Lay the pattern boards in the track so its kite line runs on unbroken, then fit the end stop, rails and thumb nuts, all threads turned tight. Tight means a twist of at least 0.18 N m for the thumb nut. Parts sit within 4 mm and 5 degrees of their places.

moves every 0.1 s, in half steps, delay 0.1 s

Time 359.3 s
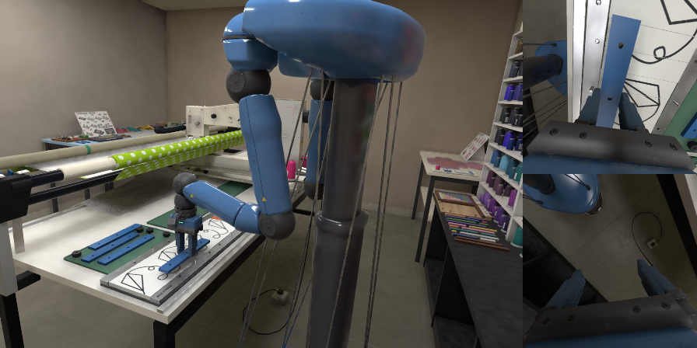C514 R579624619500600500433500574094e556584545 L445628486500600500408500539035e514581448

hold
hold
L516500494
L530502487
L534502485
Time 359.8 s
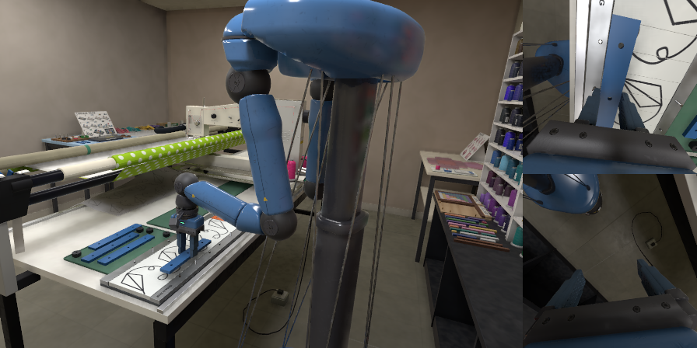C514 R579624619500600500433500574094e556584545 L447629485500600500408500539035e515580447

L531500486
L522500490
L511500494
L504504500
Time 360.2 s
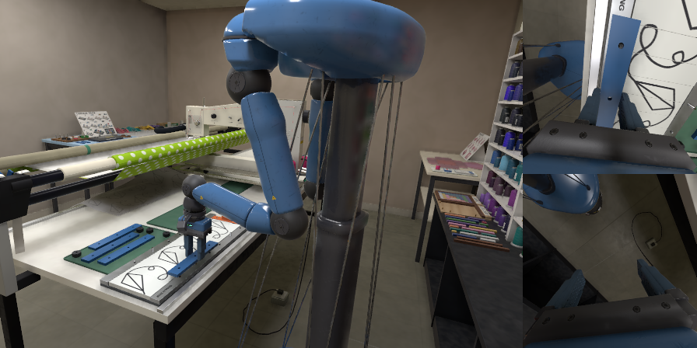C514 R580624619500600500433500574094e556584545 L453629482500600500408500539035e522578443

L502510501
L500514500
L501516498
L501516498
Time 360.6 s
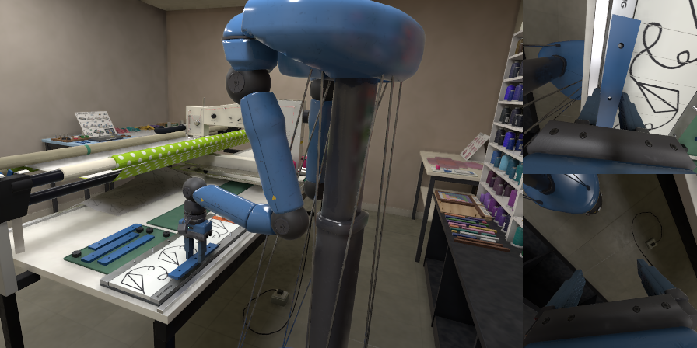C514 R579624619500600500433500574094e556584545 L453631483500600500408500539035e522577443

L500514500
L499508502
L500502500
hold
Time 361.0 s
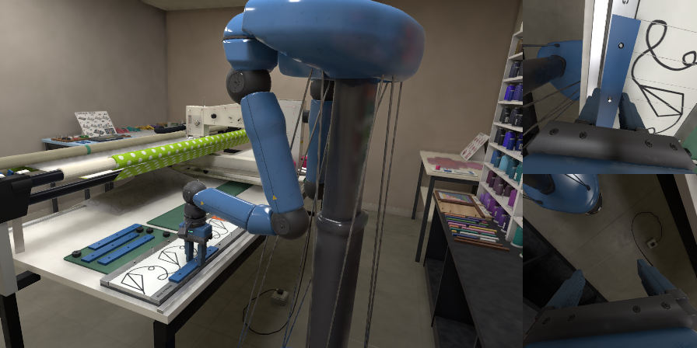C514 R579624619500600500433500574094e556584545 L453634482500600500408500539035e522577443

hold
L500502500500500500510
L500502500500500500508
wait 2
L500496500
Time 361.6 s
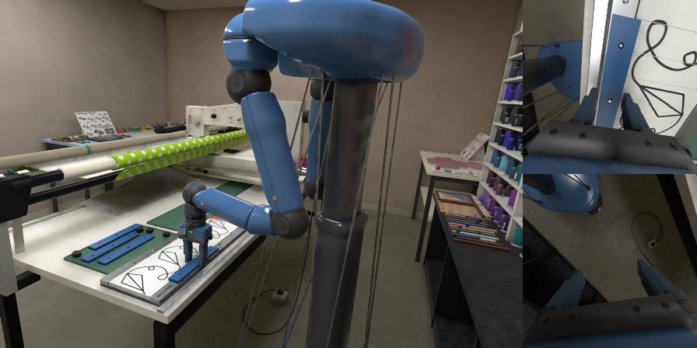C514 R579624619500600500433500574094e556584545 L453634482500600500408500539043e522577443

L497476501
L487460505
L446466521
L405480538
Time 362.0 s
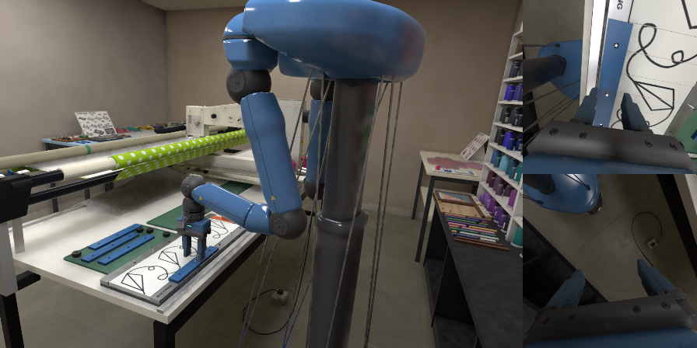C514 R580624619500600500433500574094e556584545 L451629483500600500408500539043e521578444

L384490545
L376496548
L376500548
L379498547499500502500
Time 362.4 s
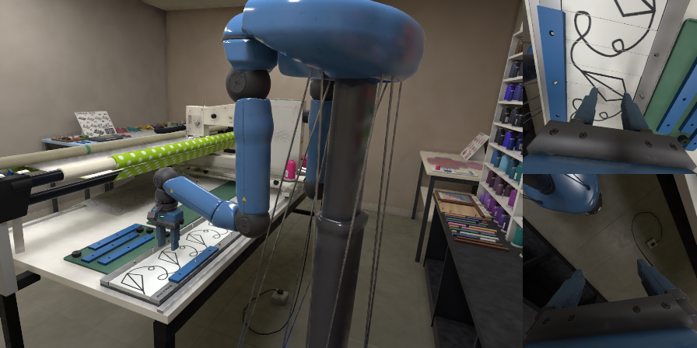C514 R579624619500600500433500574094e556584545 L425627494501600500408501539043e498584457

L381498548
L383500547
L392508543
L408520537
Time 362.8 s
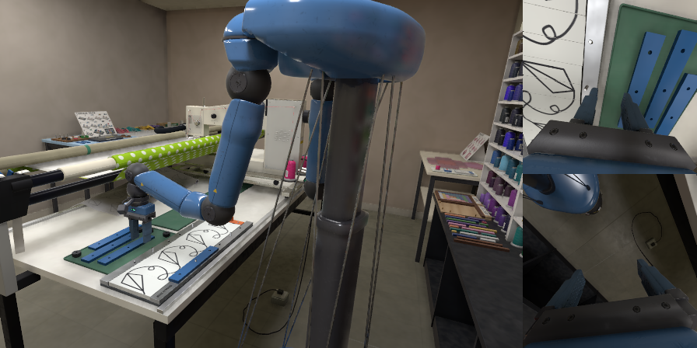C514 R579624619500600500433500574094e556584545 L399627505501600499408501539043e472582470

L441530523
L474534508
L495528502
L502514501
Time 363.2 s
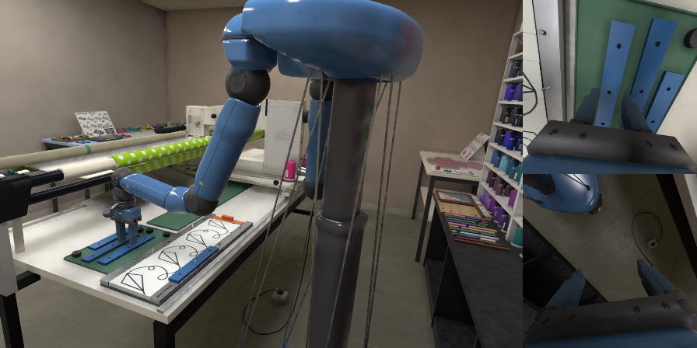C514 R579624619500600500433500574094e556584545 L388634509501600499408501539043e460577475

L502504501
L501502498
hold
hold
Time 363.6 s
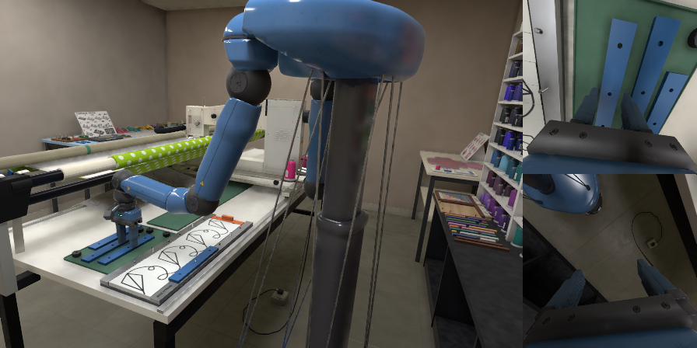C514 R579624619500600500433500574094e556584545 L388635509500600500408500539043e460578475

hold
hold
L502508501
L502516501
L500518500
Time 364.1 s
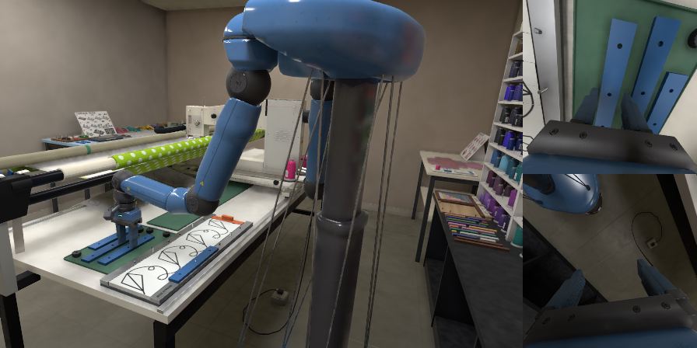C514 R579624619500600500433500574094e556584545 L388635509500600500408500539043e460578475

L500514500
hold
L501502498
L501500498500500500485
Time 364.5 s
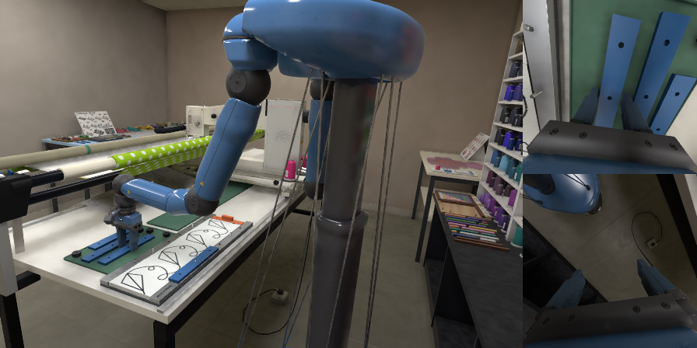C514 R579624619500600500433500574094e556584545 L388638509500600500408500539043e460578475

L500500500
hold
hold
hold
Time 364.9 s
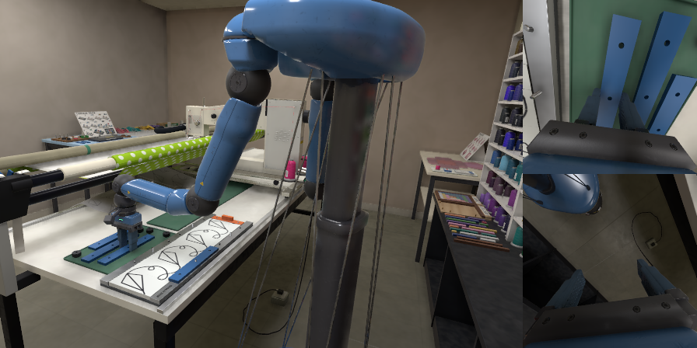C514 R579624619500600500433500574094e556584545 L388639509500600499408500539035e460578475

hold
L500500500502500501492
hold
hold
L500478500
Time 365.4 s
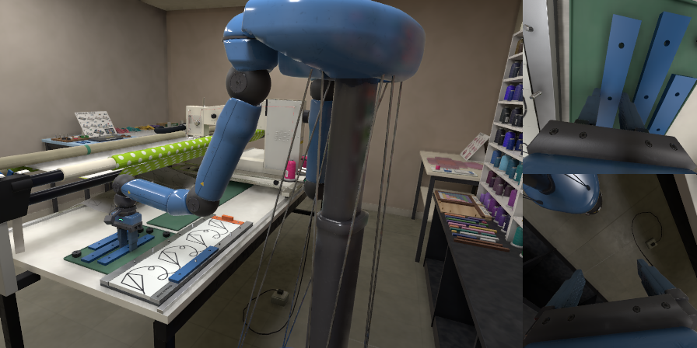C514 R579624619500600500433500574094e556584545 L388639509500600500408500539035e460578475

L505454503
L532440513
L565438526
L597460538
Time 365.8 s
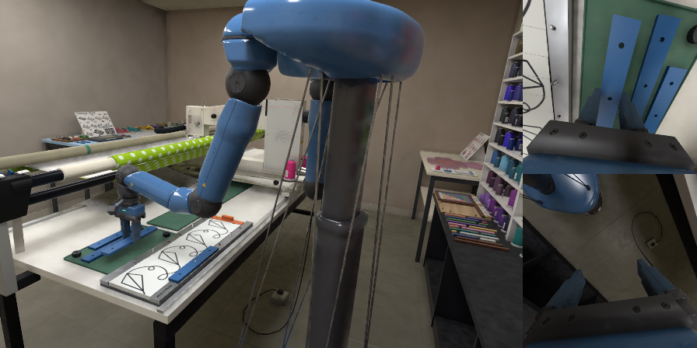C514 R579624619500600500433500574094e556584545 L393629511499600500408499539035e463579475

L619488547
L627502550
L627504550
L625504549
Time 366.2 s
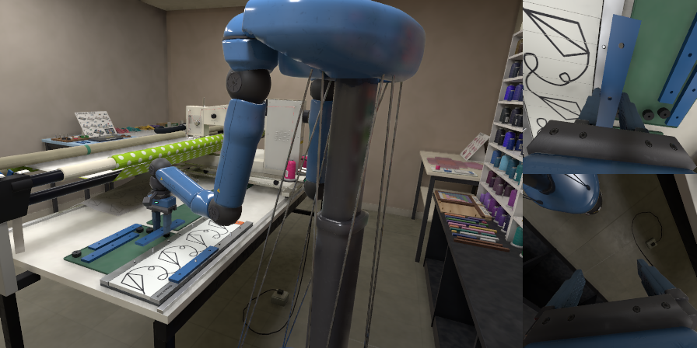C514 R580624619500600500433500574094e556584545 L418626521499600500408499539035e477583471

L625504549
L624502551
L622502550
L616502545
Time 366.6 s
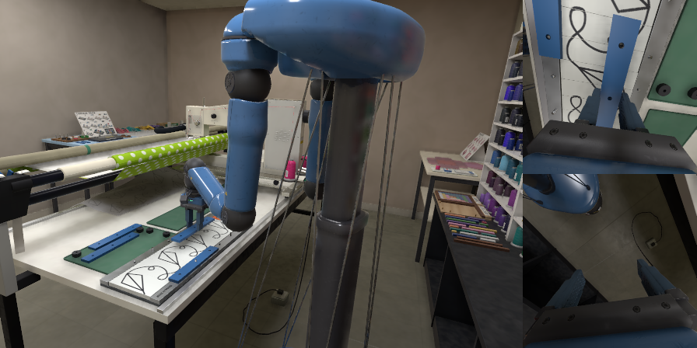C514 R579624619500600500433500574094e556584545 L446626532499600500408499539035e488584466

L602504541
L576506531
L548508520
L526508510
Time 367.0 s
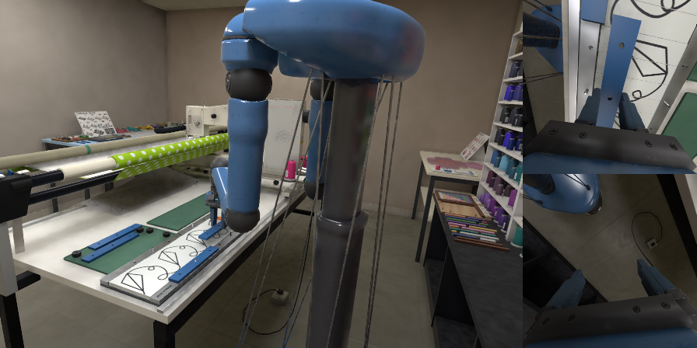C514 R579624619500600500433500574094e556584545 L466627539499600500408499539035e490584465

L511508505
hold
hold
hold
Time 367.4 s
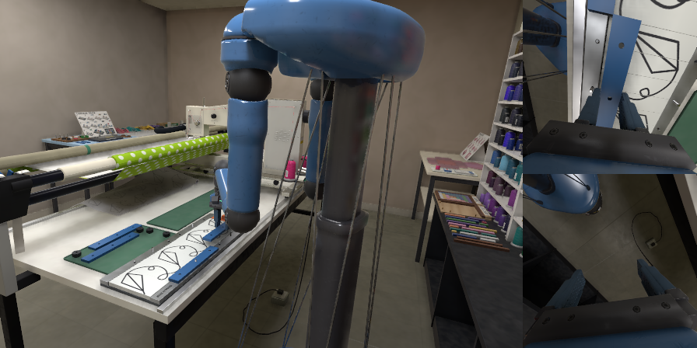C514 R579624619500600500433500574094e556584545 L468628540500600500408500539035e490584464

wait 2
L514500493
L530500487
L534502485
L530502487
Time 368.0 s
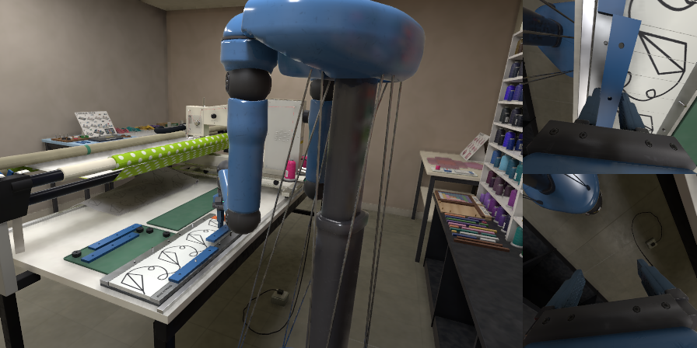C514 R579624619500600500433500574094e556584545 L472629538500600500408499539035e491584462

L522500490498498499500
L511500494
L504504500
L500510500
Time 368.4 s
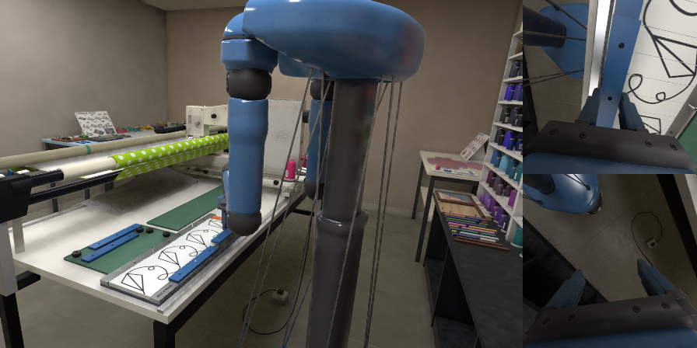C514 R579624619500600500433500574094e556584545 L476629536500600499407500538035e492584460

L500512500
L500514500
L500516500
L501516498
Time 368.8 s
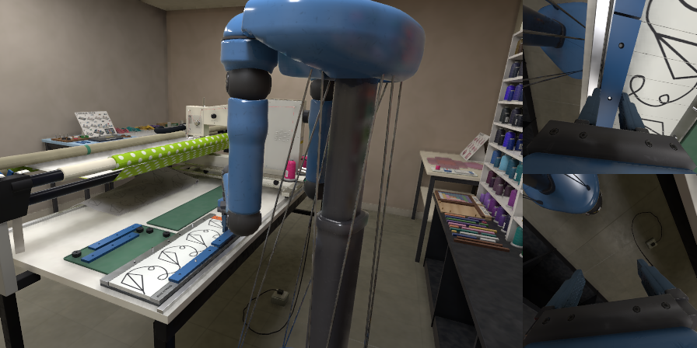C514 R579624619500600500433500574094e556584545 L476632537500600499407500538035e492584459

L500510500
hold
L500500500
hold
L500500500500500500510
L500500500500500500508
hold
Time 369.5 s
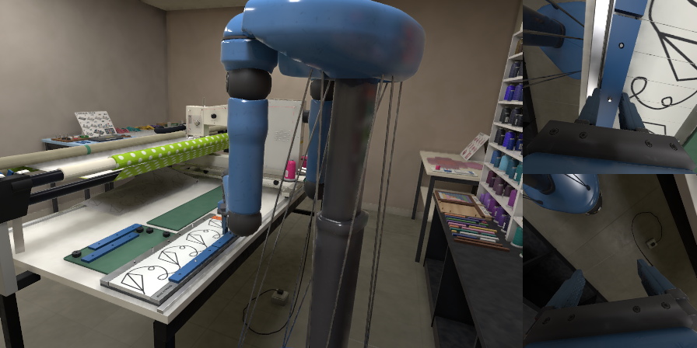C514 R579624619500600500433500574094e556584545 L476634537500600499407500538035e492584459

hold
L500496500
L498480499
L488464497
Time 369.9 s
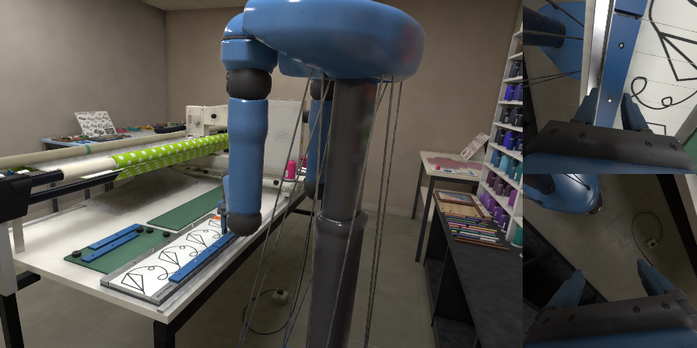C514 R579624619500600500433500574094e556584545 L476634537500600499407500538043e492584459

L450466488
L411476478
L387488472
L379496470500500500497
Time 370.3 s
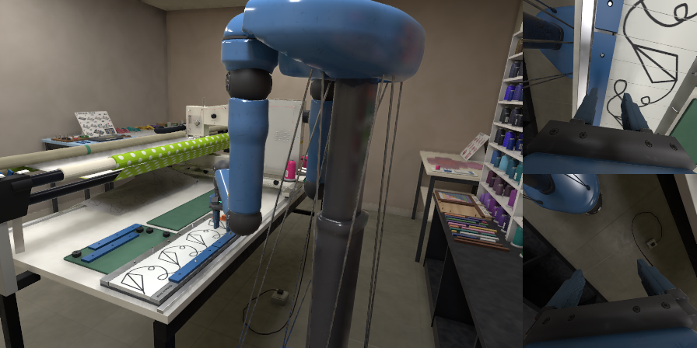C514 R580624619500600500433500574094e556584545 L465627534500600500407500538043e492584461

L378500468
L380502469
L379500470
L377500470
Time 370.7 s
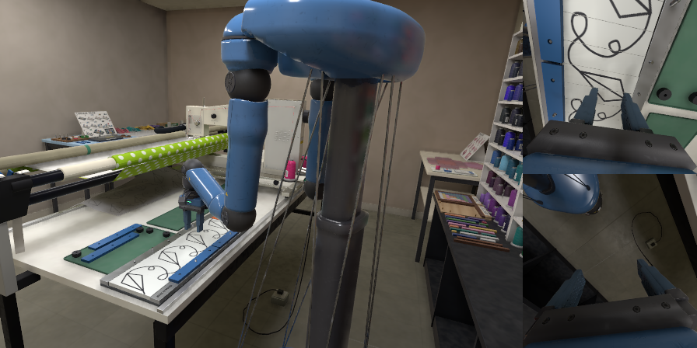C514 R579624619500600500433500574094e556584545 L439627527501600500407501538042e487584466

L377500470499498502500
L377500470
L376500469
L378500468
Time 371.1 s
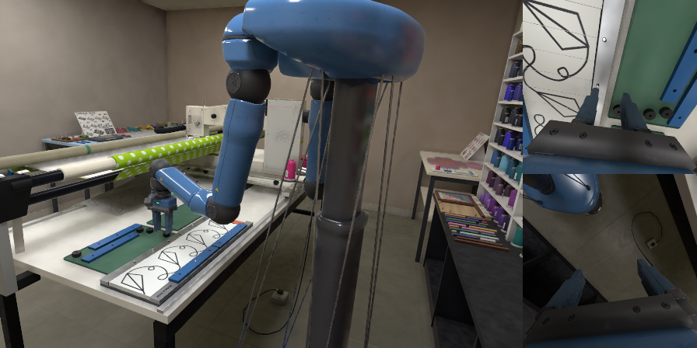C514 R579624619500600500433500574094e556584545 L412627521501600500407501537040e474582474

L377500470
L381500471
L395510474
L417524479
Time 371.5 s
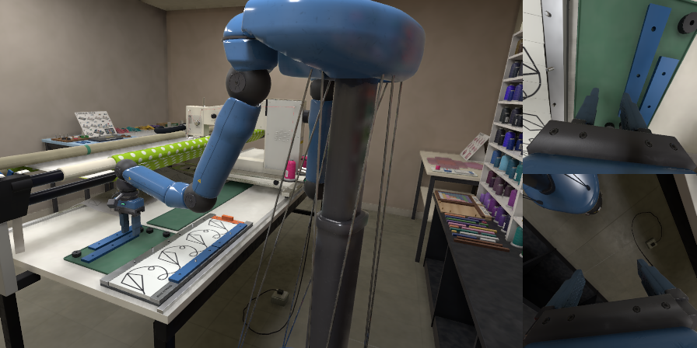C514 R579624619500600500433500574094e556584545 L385627514501600500407501537040e456575479

L449532487
L477532494
L494522499
L500512500
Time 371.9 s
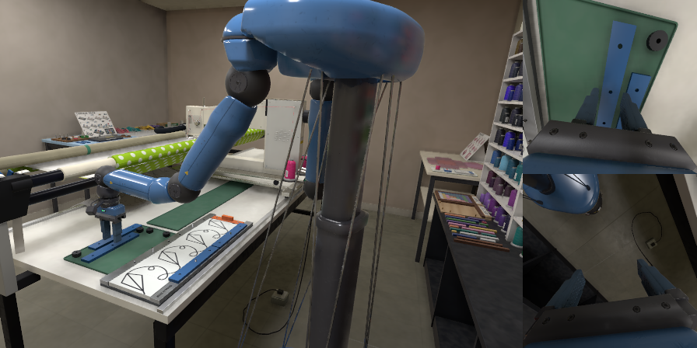C514 R579624619500600500433500574094e556584545 L373633511501600500407501537040e446570480

hold
hold
hold
L502506501
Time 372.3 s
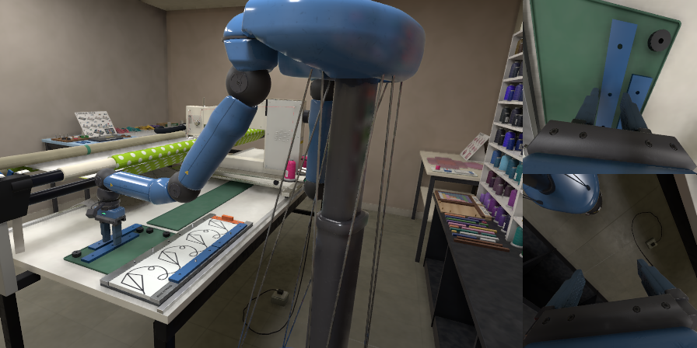C514 R579624619500600500433500574094e556584545 L373635511500600500407500537040e446570480

L504512502
L502516501
L500516500
L500510500502498501500
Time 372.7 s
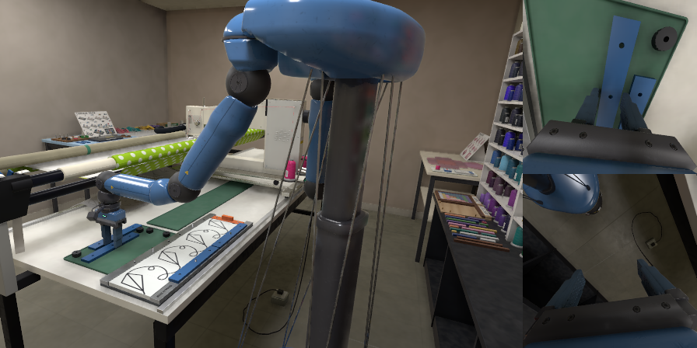C514 R579624619500600500433500574094e556584545 L373638512500600500407500537040e446570480

hold
L500500500500500500500
L500500500500500500488
hold
hold
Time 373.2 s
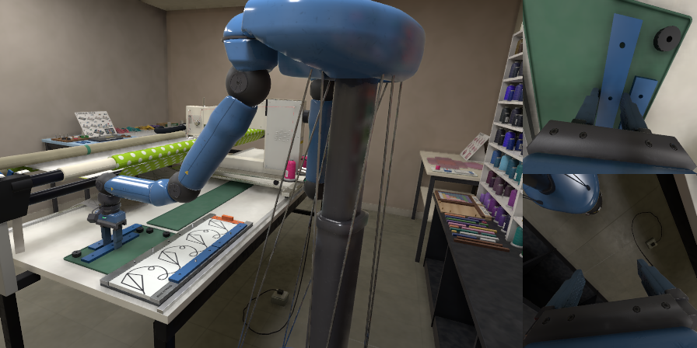C514 R579624619500600500433500574094e556584545 L373639512500600500407500536040e446570480

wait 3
L500500500500500500492
hold
hold
L500476500
L505454503
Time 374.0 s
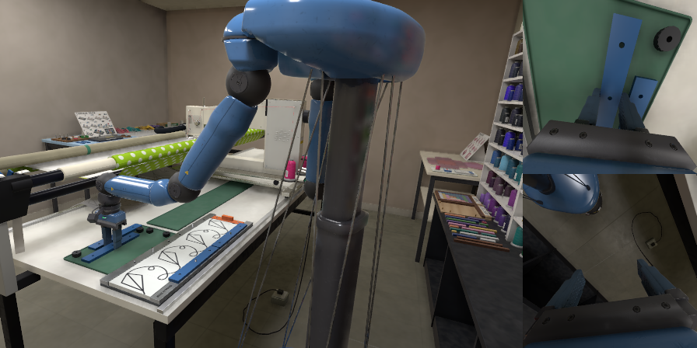C514 R579624619500600500433500574094e556584545 L373638512500600500407500536035e446570480

L527440522
L554440545498502499500
L579462568
L596488582
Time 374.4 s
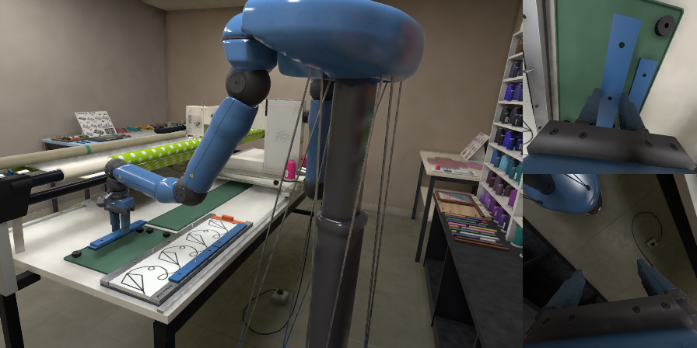C514 R579624619500600500433500574094e556584545 L381626518499600500407500537035e451572481

L603502587
L604504586
L602504585
L600504584503502499500
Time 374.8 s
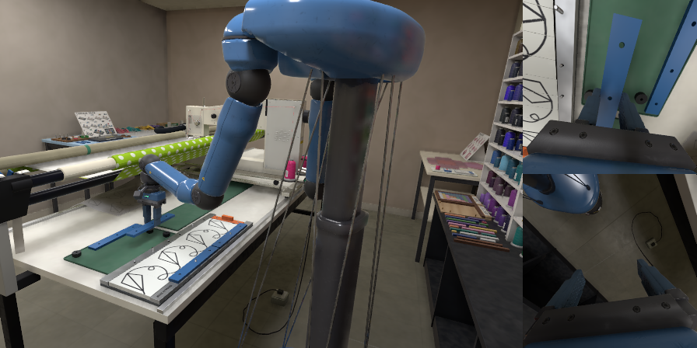C514 R579624619500600500433500574094e556584545 L404626537500600499407500537035e462576485

L594502579
L584502572
L561504553
L538508533
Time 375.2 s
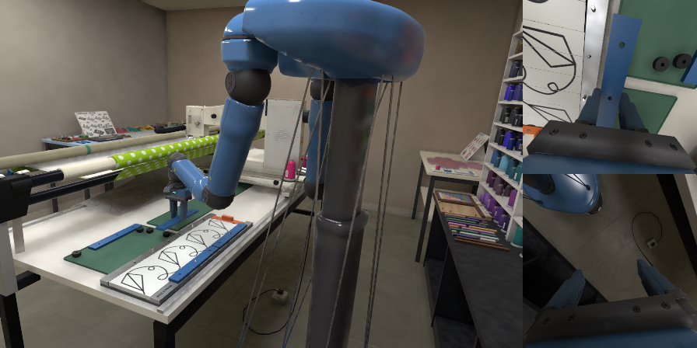C514 R579624619500600500433500574094e556584545 L423627553500600500407500538035e470577489

L518508517
L506506507
hold
hold
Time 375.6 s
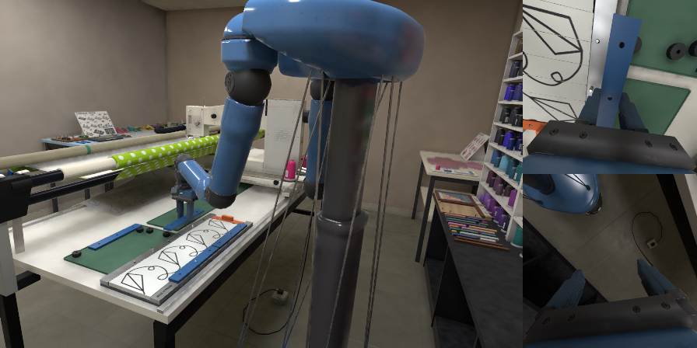C514 R579624619500600500433500574094e556584545 L427628557500600500407500538035e472577490

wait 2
L501500498
hold
L500500500
hold
L503498499
L516500494
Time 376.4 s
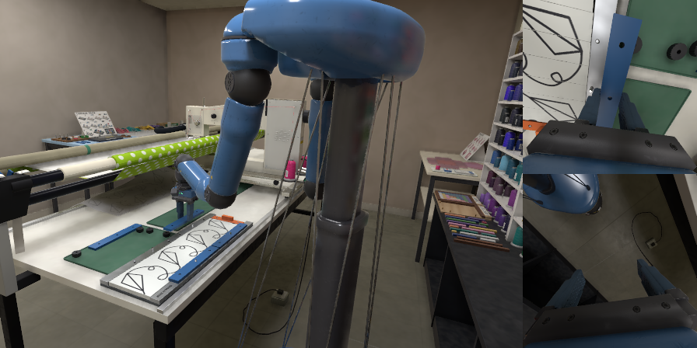C514 R579624619500600500433500574094e556584545 L427629557500600500407500538035e472577490

L530502487
L535500486
L533500487
L522500490
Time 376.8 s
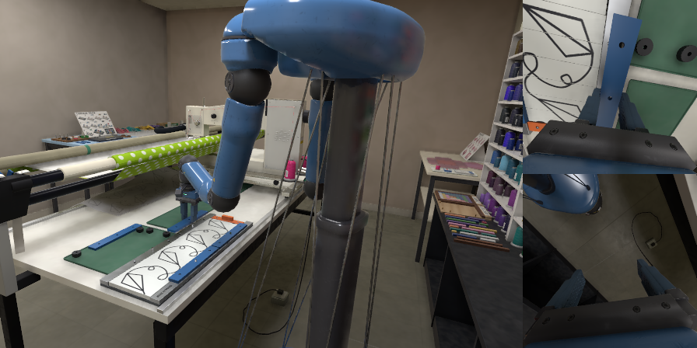C514 R579624619500600500433500574094e556584545 L432629555500600500407500538035e475579487

L511502496
L503506499
L500510500
L500512500
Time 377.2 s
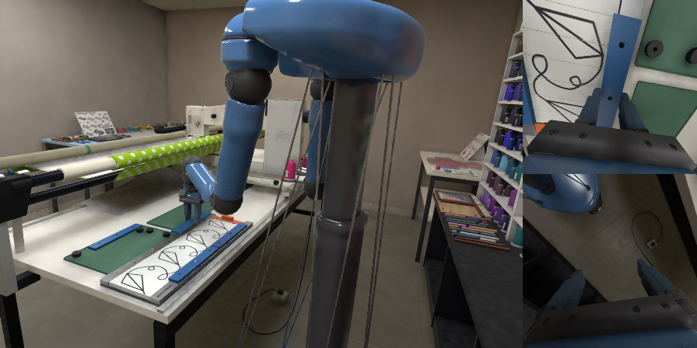C514 R579624619500600500433500574094e556584545 L436630553500600500407500538035e477580485

L501514498
L501516498
L500516500
hold
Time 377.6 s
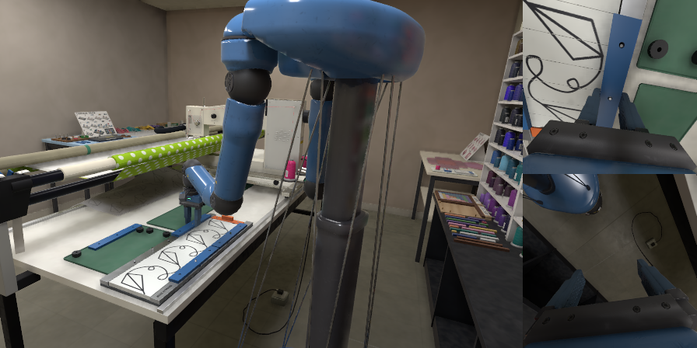C514 R579624619500600500433500574094e556584545 L436633553500600500407500538035e477580485

L500502500
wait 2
L501500498498500499510
L501500498498500499508
hold
L500502500
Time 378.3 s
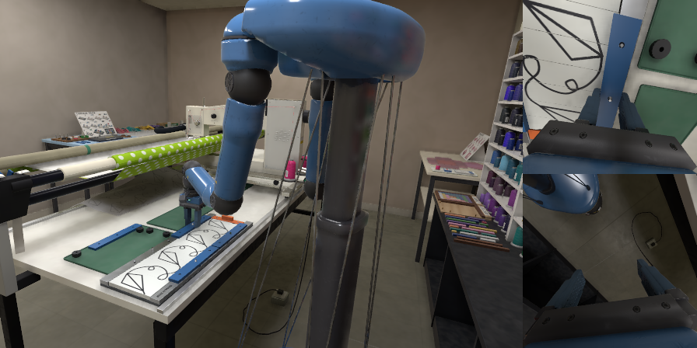C514 R579624619500600500433500574094e556584545 L436634553500600500407500538035e477580485

hold
hold
L498486499
L497466497502498501500
